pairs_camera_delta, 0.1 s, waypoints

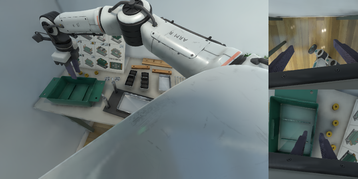R -333 -90 546, -21 54 81, 9 -82 57, 38. L -516 294 137, 0 57 82, 7 -82 57, 128. Base. Head -36 55. Camera 1294, 0 -57 -82

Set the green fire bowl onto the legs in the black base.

R: position x=-1 y=+18 z=+25 rotation rx=-0.3 ry=-0.2 rz=-0.4 | L: position x=+0 y=+0 z=+0 rotation rx=+0.2 ry=-0.5 rz=-0.5 | base forward=+0 left=+0 turn_left=+0.1 | head pan=+0.1 tilt=+0.0
